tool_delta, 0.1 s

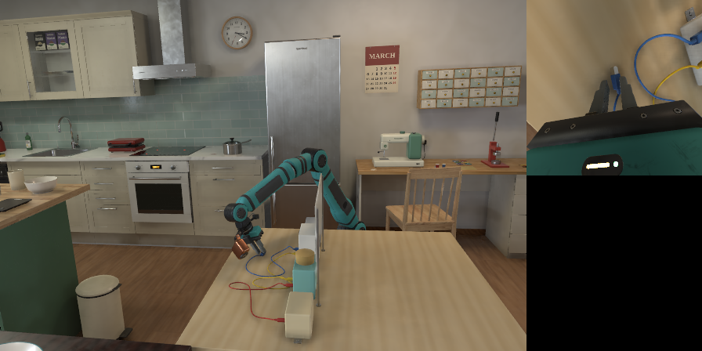R -44 751 1740, 45 88 15, 82 -34 -46, 20. Base. Camera 776, -1 22 97, 100 4 0

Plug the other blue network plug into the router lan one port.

R499505506500500500499 B500500500
